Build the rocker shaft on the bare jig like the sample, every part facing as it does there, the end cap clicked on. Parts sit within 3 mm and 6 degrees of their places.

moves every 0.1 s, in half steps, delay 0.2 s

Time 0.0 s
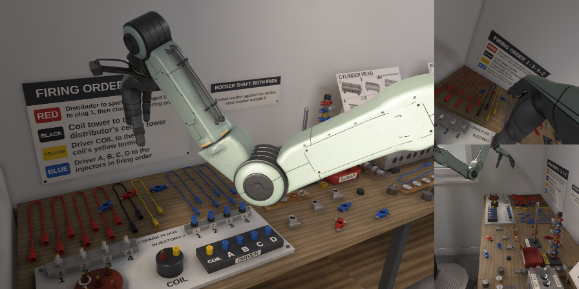C524 R452579449500600500467500594115t519487648i527625649m505626650r484626645e523584404

hold
Rm500498500
Ri497500500m500477498r500488501
Ri495500500m501448482r500451492
Ri493500499m502435455r502430465
Rm502453450r503440438
Rm502480464r504472444
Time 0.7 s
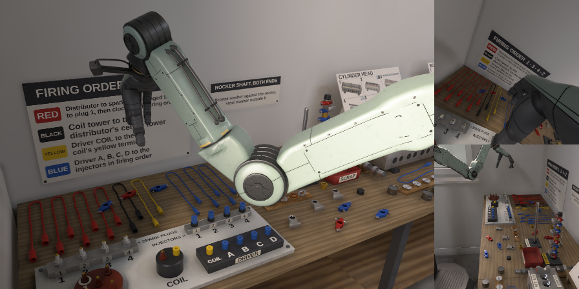C524 R452579449500600500467500594092t519487648i522623649m506573631r483577636e523584404

Rr501494469
Rm500498492
Ri500501500m500499494
R512510510t500503501i500497500
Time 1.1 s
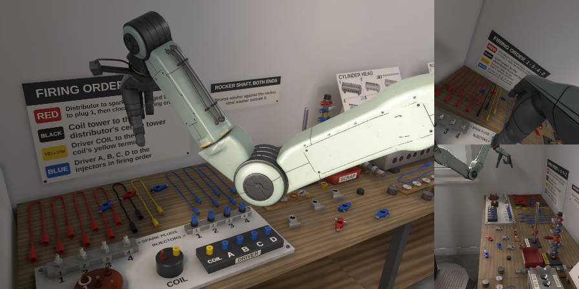C524 R452579449500600500467500594081t520487647i520621650m508553594r487548581e523584404

R529528523499500502500t500507501i500494500
R548544537499498504500t500510501i500491500
R563552548498498506500t500511500i500490500
R571554550498498506500t500510500i500490500
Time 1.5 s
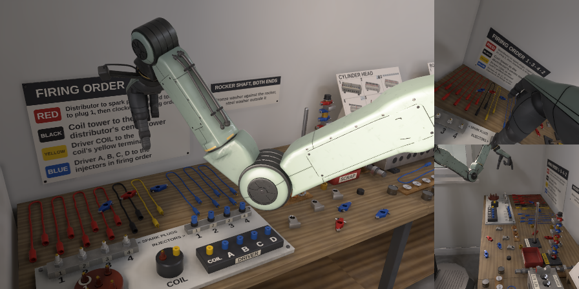C524 R458585453499600500467500594070t520494649i520614650m508552590r486548580e528590406

R575554549496498505500t500510500i500489500
R576554547496496505500t500511500i500489500
R578554548498496506500t500511500i500489500
R580552548498498506500t500511500i500489500
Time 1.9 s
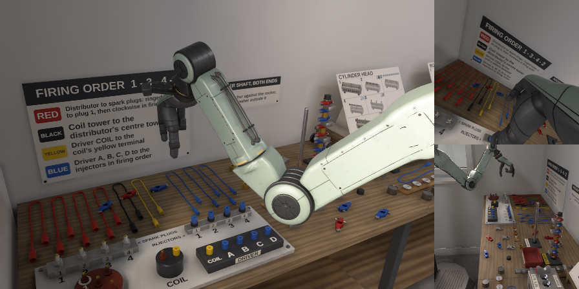C524 R474597464494600498464500593051t520507649i520600650m508552590r486548580e544602411

R580550548498498506500t500510500i500490500
R578550548498498506500t500510500i500495500
R578552548496498505500t500499500i500499500
R578550548496498505500t500508499i500489498m500500498r500500498
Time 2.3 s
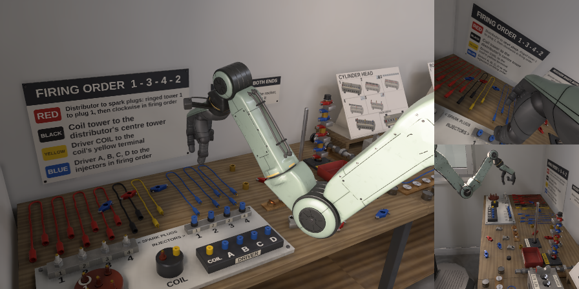C524 R491608475489599496462500593032t520520649i520589650m508552590r486548580e561611412

R580550548498498508500t499500500i500498500m500501500r500500499
R580550546498496508500t500504500
R578550546498496506500t500505500i500497500m500500501
R578550548498498506500t501516497i501486497m500500497r500501497
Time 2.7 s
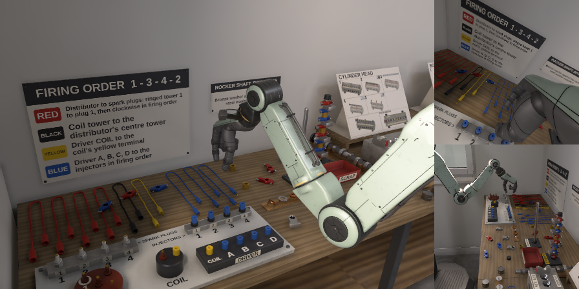C524 R508619486484598493460500592028t519523649i520586650m508553589r486548579e575617411

R578552548498498506500t500501500i499501500m500500501r500500501
R578552548498498506500i499507501m500500501
R580552548498498506500
R578552548498498506500
